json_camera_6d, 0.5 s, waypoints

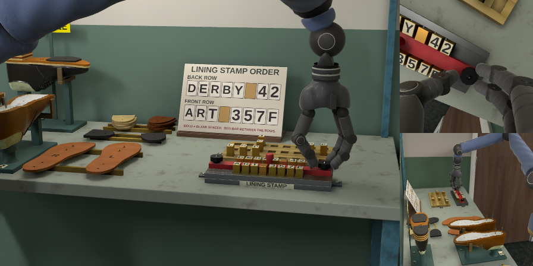R 273 56 1482, 1 97 25, 98 -6 18, 24, tips 0 -23 176, 15 24 178, -15 23 179. Base. Camera 1294, -1 -97 -25
{"arm": {"position": [0.273, 0.056, 1.482], "rotation": [-0.191, -0.246, 0.950, 0.981, -0.059, 0.182], "gripper": 0.024, "thumb": [0.000, -0.023, 0.176], "index": [0.015, 0.024, 0.178], "middle": [-0.015, 0.023, 0.179]}, "base": [0.000, 0.000, 0.000]}

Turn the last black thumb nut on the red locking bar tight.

{"arm": {"position": [0.276, 0.055, 1.480], "rotation": [-0.515, -0.219, 0.829, 0.857, -0.138, 0.496], "gripper": 0.027, "thumb": [0.000, -0.025, 0.176], "index": [0.015, 0.024, 0.178], "middle": [-0.015, 0.024, 0.178]}, "base": [0.000, 0.000, 0.000]}
